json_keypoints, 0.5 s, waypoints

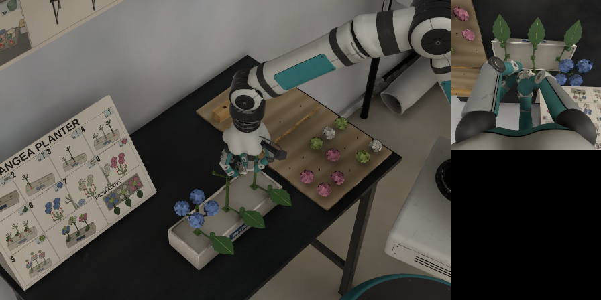R 530 165 231, 0 0 -100, 92 40 0, 33, tips 0 -24 147, -11 4 125, 16 22 147, 12 -18 99, -25 -8 148. Base. Camera 37 1121 1545, 32 -56 -76, -87 -49 0
{"arm": {"points": [529.9, 164.7, 350.7, 505.5, 154.0, 230.8, 554.2, 175.3, 230.7], "thumb": [0.0, -24.5, 146.7], "index": [-10.7, 4.5, 125.2], "middle": [16.3, 22.3, 147.5], "ring": [12.4, -17.8, 98.6], "little": [-25.3, -7.6, 147.9]}, "base": [0.0, 0.0, 0.000]}

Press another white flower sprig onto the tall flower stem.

{"arm": {"points": [530.5, 165.1, 338.7, 507.4, 154.8, 218.9, 552.3, 174.4, 218.6], "thumb": [0.0, -24.4, 146.7], "index": [-12.4, 4.4, 125.1], "middle": [13.7, 20.0, 145.7], "ring": [11.8, -17.0, 101.1], "little": [-20.3, -4.5, 145.9]}, "base": [0.1, -0.5, 0.000]}
